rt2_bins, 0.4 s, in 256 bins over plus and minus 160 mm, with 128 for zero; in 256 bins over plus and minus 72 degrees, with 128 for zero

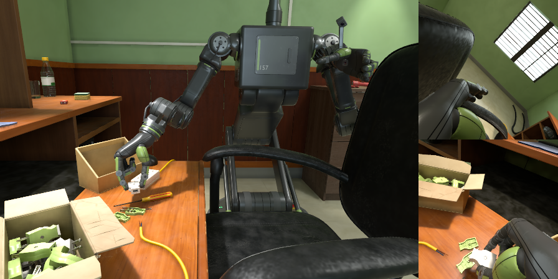R 522 -468 64, 39 14 -91, 34 -94 0, 13, tips 15 27 124, 15 65 126, 6 45 63, -10 43 56, -22 41 51. L 460 70 377, 61 -76 -21, -77 -64 7, 96, tips 15 12 123, 21 -106 124, 4 -106 125, -13 -107 122, -28 -104 102. Camera 1155 -299 342, -97 4 -24, 4 100 1

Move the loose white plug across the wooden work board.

0 97 166 130 128 127 157 255 128 132 127 129 125 126 128 128 127 128 128 128 128 128 128 128 128 128 128 128 128 0 128 128 128 128 128 128 128 128 128 128 128 128 128 128 128
